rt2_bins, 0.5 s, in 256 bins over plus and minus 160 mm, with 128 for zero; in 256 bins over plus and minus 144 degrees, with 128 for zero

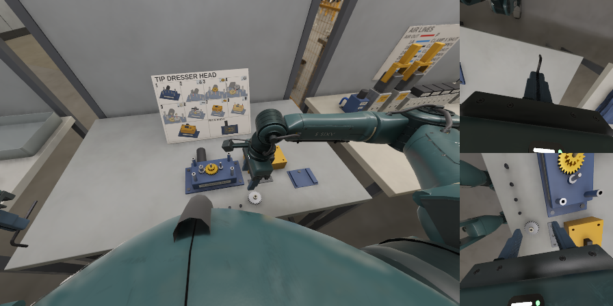R 348 -116 971, 1 14 -99, 100 1 1, 61. L 276 422 1048, 0 0 -100, -1 100 0, 4. Base. Head -10 50. Camera 105 -13 1398, 63 -11 -77, -17 -99 0

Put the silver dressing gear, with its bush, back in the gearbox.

0 113 109 79 123 128 128 113 128 128 128 128 128 128 254 128 128 128 128 128
